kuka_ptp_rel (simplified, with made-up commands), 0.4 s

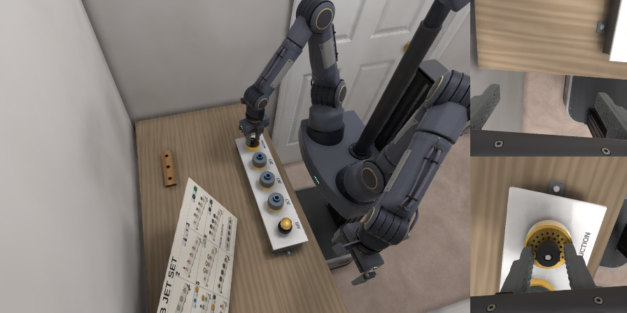R joints -36 27 -28 119 -11 41 93, 381 -152 925, 0 0 -100, -96 -29 0, 35. L joints 95 -15 51 120 1 52 -44, 282 402 1008, 9 0 -100, 0 -100 0, 110. Torso joints 515. Base. Camera 648 570 1812, -16 -59 -79, -97 25 0

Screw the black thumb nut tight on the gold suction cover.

R: PTP_REL {A1 9.30, A2 -1.55, A3 11.23, A4 0.05, A5 -7.53, A6 1.19, A7 -40.76}
